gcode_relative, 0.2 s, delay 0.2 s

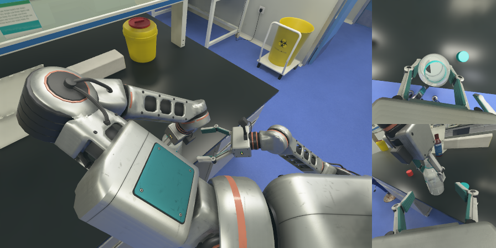R 422 286 123, 13 91 -40, 99 -15 0, 120. L 441 400 96, 26 23 -94, 68 -74 0, 76. Camera -15 385 769, 64 -4 -77, 2 -100 7

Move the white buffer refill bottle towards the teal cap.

T1 G91 G1 X0.0 Y-0.1 Z0.0
T2 G91 G1 X0.1 Y0.1 Z-0.6 A0.0 B0.0 C0.0 S116.6
